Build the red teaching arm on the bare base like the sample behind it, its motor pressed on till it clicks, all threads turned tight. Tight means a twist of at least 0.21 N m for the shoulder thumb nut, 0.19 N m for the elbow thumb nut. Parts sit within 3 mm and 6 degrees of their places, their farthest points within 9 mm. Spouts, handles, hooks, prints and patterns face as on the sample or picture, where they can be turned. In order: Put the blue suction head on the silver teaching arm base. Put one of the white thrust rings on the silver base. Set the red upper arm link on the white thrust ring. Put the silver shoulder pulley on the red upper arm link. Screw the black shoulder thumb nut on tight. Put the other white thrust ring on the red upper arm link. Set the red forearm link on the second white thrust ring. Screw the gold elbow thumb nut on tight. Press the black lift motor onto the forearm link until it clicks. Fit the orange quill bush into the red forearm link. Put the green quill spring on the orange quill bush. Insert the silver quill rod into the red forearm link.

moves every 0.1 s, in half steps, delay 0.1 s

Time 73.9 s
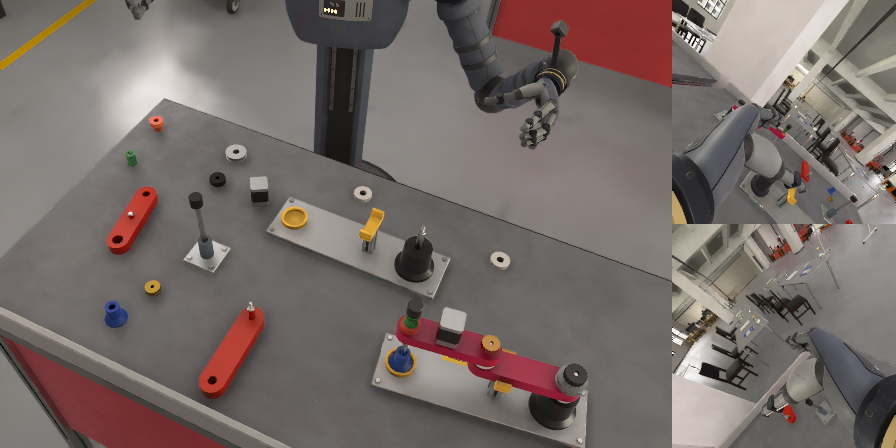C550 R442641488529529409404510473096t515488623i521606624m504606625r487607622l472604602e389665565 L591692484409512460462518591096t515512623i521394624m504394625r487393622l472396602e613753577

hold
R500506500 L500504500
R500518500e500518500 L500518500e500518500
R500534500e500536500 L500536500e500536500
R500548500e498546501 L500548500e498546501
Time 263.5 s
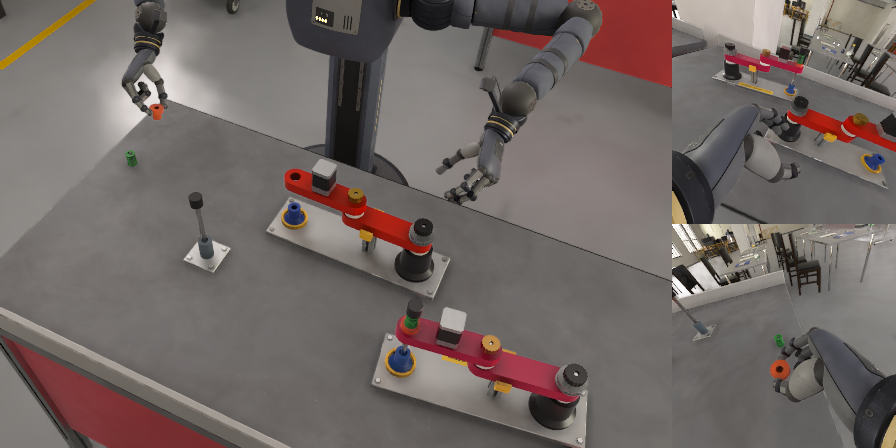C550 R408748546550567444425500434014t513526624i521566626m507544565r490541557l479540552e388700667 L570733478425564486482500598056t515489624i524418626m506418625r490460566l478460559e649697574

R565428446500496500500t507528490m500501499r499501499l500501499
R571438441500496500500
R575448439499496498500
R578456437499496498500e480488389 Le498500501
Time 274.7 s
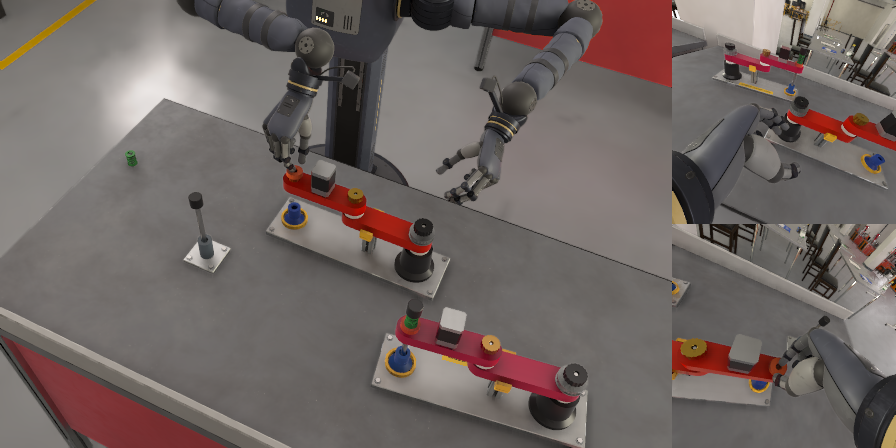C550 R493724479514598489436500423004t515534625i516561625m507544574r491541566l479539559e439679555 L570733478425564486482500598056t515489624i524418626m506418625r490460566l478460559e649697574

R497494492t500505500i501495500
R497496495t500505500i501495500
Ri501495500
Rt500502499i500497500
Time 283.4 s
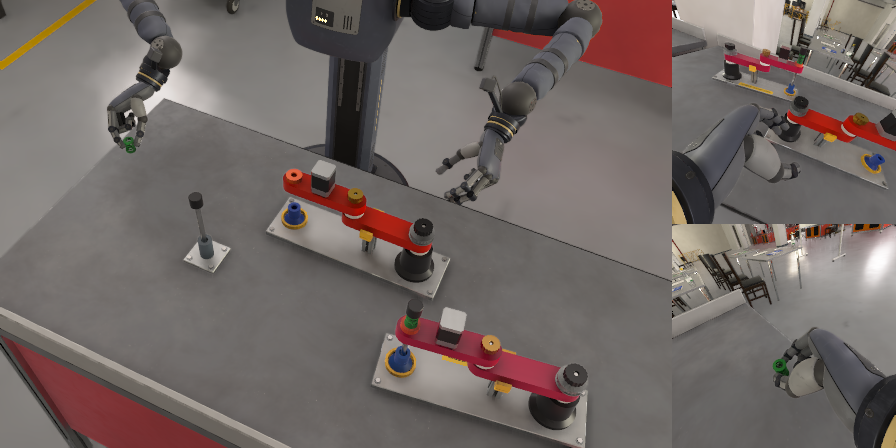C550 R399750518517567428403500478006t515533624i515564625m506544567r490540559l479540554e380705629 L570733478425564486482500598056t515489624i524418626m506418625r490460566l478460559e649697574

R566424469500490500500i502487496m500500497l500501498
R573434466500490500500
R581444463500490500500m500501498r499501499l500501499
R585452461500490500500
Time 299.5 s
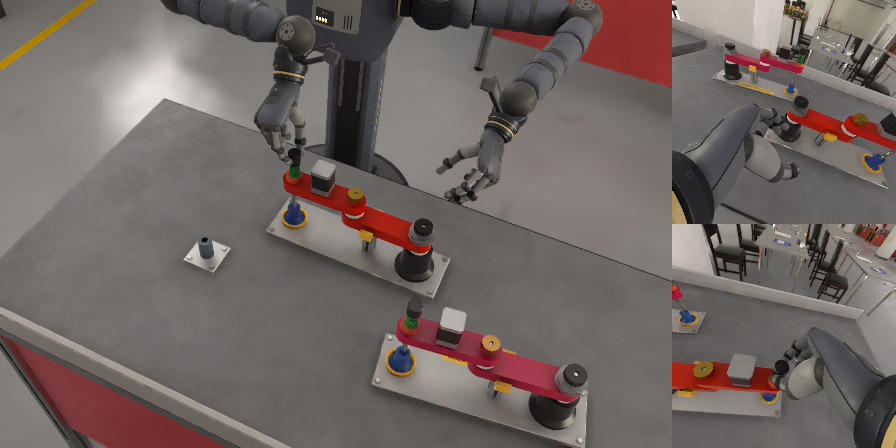C550 R492717477530592475437500423009t515530624i515563625m507545563r490542556l478541551e429681558 L570733478425564486482500598056t515489624i524418626m506418625r490460566l478460559e649697574

R499520503
R502520503
hold
R501518502
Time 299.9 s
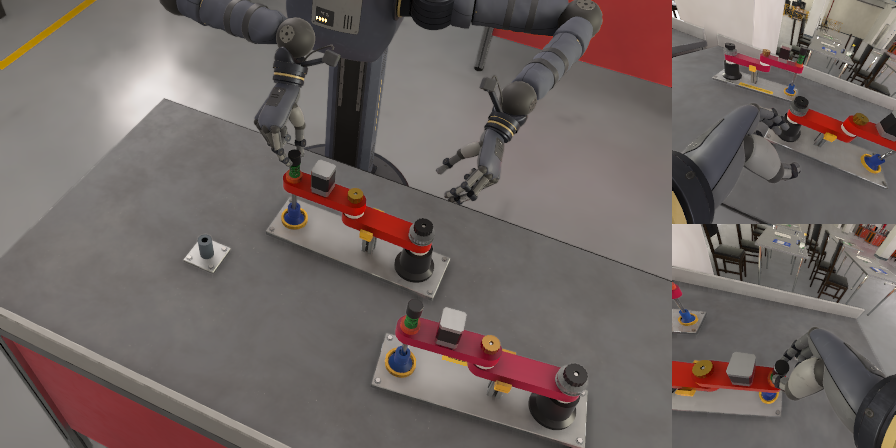C550 R492718478530592474437499423009t516530624i515564625m507545563r490542556l478541551e429682558 L570733478425564486482500598056t515489624i524418626m506418625r490460566l478460559e649697574

hold
hold
R500510500e503494501
R500504500
R503502501
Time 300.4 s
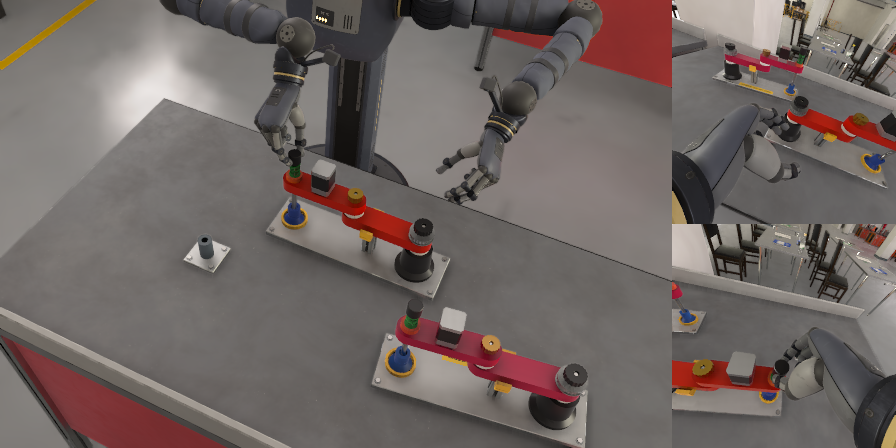C550 R492718478530592475437499423009t516530624i515564625m507545563r490542556l478541551e429680558 L570733478425564486482500598056t515489624i524418626m506418625r490460566l478460559e649697574

hold
hold
hold
Rt503520493i504479492
R500502500t500499500i500499500
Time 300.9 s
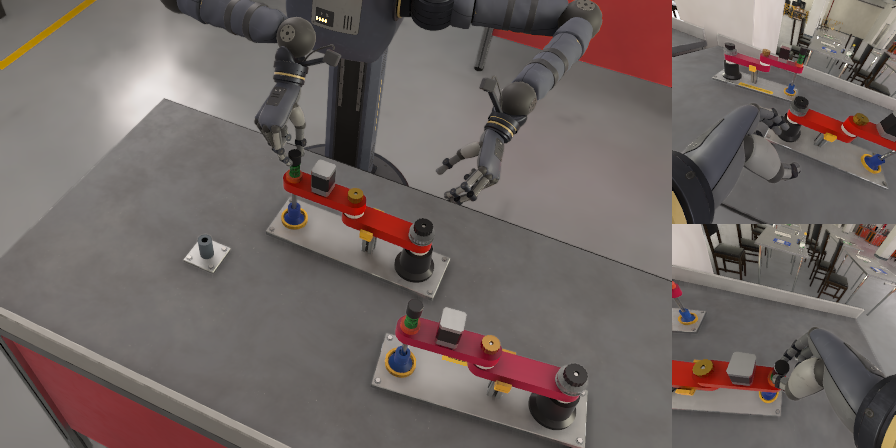C550 R492718478530592475437500423009t515530624i515564625m507545563r490542556l478541551e429680558 L570733478425564486482500598056t515489624i524418626m506418625r490460566l478460559e649697574

Rt500499500i500501500
Rt500498500i499502500
Rt500497500i500503500
R500498500t500492500i500507500m500499503r500499502l500499501
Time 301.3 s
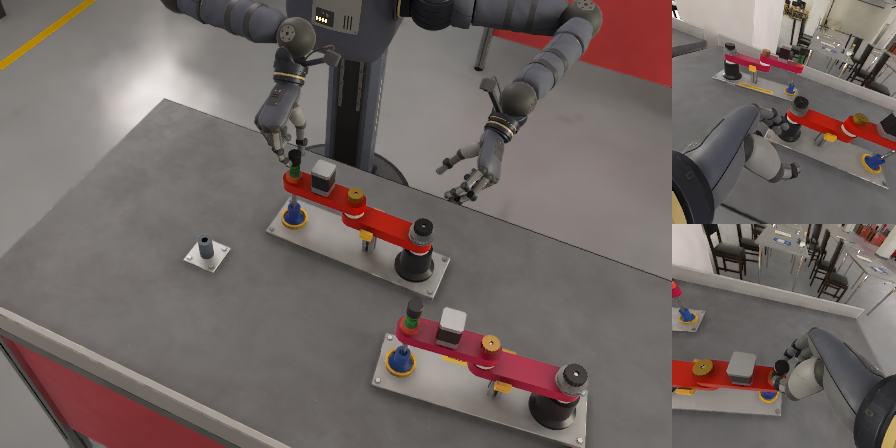C550 R492718478530592476437500423014t515528624i515567625m507545563r490542556l478541551e429680558 L570733478425564486482500598056t515489624i524418626m506418625r490460566l478460559e649697574

R497484502t500486500i500515500m500500506r501497503l501497503
R494468506t500489500i500510500m500500506r500499506l501498505
R491448508m499500506r500500504
R489432509m499499505r500499503l500500502
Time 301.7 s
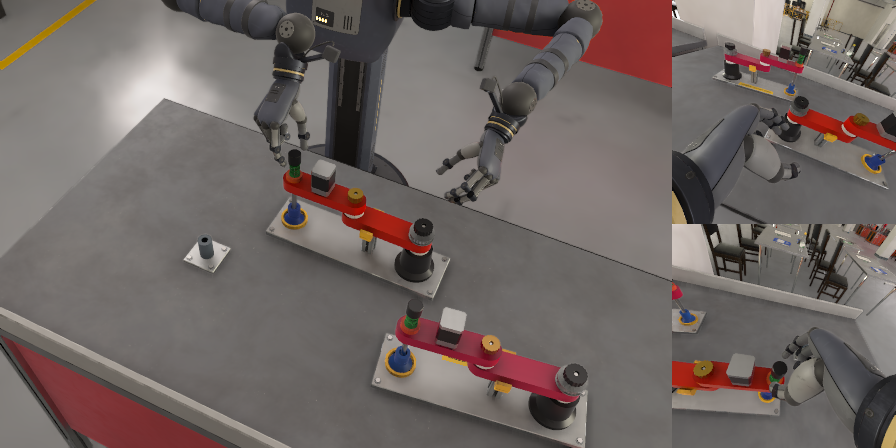C550 R491715478530592476437500423031t515516624i515579625m507544568r490540560l479539554e429679559 L570733478425564486482500598056t515489624i524418626m506418625r490460566l478460559e649697574

R489432509m500499504r500500502l500500502
R491442508r500500502
R493462504r500500502e501476509
R495480503r500500502l501500502
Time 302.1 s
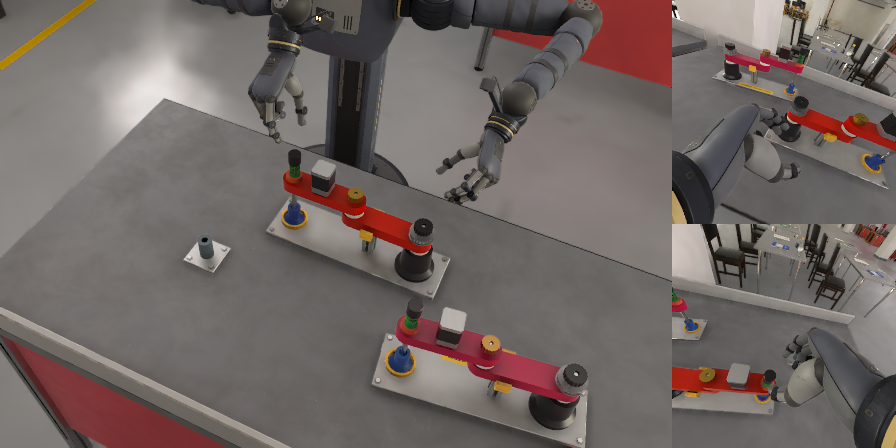C550 R489701480530592476437500423033t515514624i515579625m506543574r490540564l478539557e429673561 L570733478425564486482500598056t515489624i524418626m506418625r490460566l478460559e649697574

hold
Rl500500502
hold
hold
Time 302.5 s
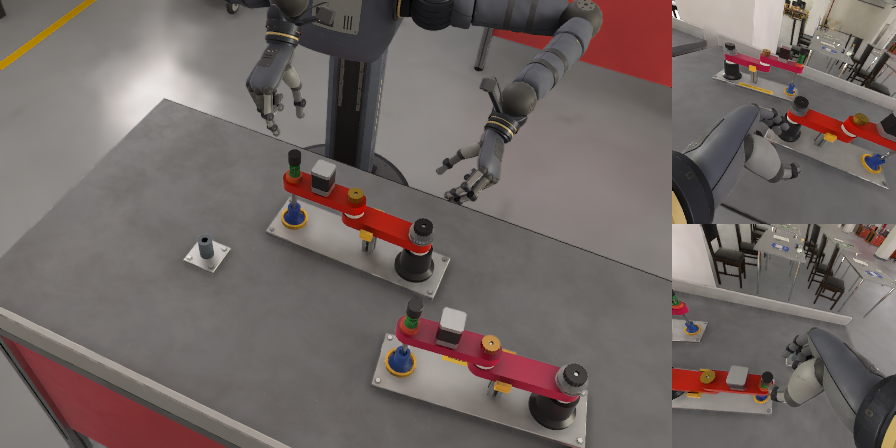C550 R489699480530592476437500423033t515514624i515579625m506543574r490540566l479539559e428671562 L570733478425564486482500598056t515489624i524418626m506418625r490460566l478460559e649697574

R500500500
hold
hold
hold
